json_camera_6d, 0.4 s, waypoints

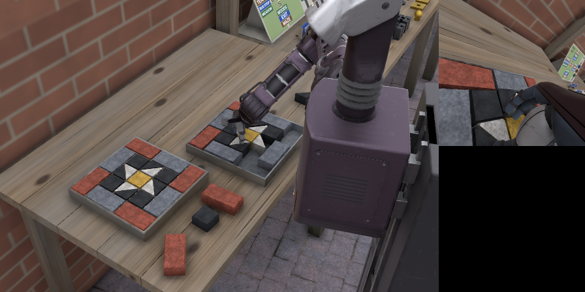R 59 -32 1487, -1 75 67, -19 -65 73, 39, tips 12 13 105, 20 65 105, 4 65 106, -8 35 48, -18 35 43. Base. Camera 1002, 0 -76 -65
{"arm": {"position": [0.059, -0.032, 1.487], "rotation": [-0.981, 0.123, -0.151, -0.195, -0.654, 0.731], "gripper": 0.039, "thumb": [0.012, 0.013, 0.105], "index": [0.020, 0.065, 0.105], "middle": [0.004, 0.065, 0.106], "ring": [-0.008, 0.035, 0.048], "little": [-0.018, 0.035, 0.043]}, "base": [0.000, 0.000, 0.000]}

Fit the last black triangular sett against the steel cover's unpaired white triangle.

{"arm": {"position": [0.099, -0.076, 1.505], "rotation": [-0.981, 0.123, -0.152, -0.195, -0.650, 0.735], "gripper": 0.047, "thumb": [0.012, 0.009, 0.105], "index": [0.020, 0.069, 0.105], "middle": [0.005, 0.069, 0.106], "ring": [-0.008, 0.034, 0.053], "little": [-0.018, 0.033, 0.047]}, "base": [0.000, 0.001, 0.000]}
